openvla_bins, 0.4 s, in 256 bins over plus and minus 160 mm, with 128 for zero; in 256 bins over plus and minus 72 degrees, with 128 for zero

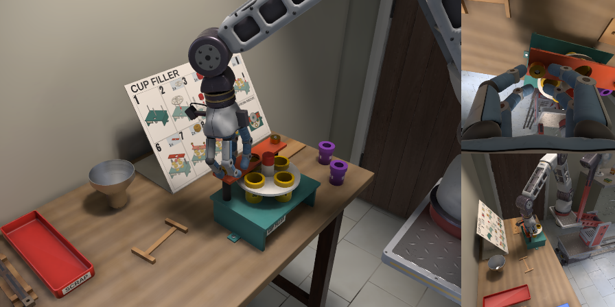R 5 29 851, 16 86 48, 47 -49 73, 32, tips 18 -25 147, 18 24 147, -18 15 144, -18 -16 144. Base. Camera 657, -1 -84 -55

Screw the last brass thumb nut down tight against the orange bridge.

128 123 137 127 53 85 64 128 129 128 128 127 128 128 131 129 128 127 128 128 128 128
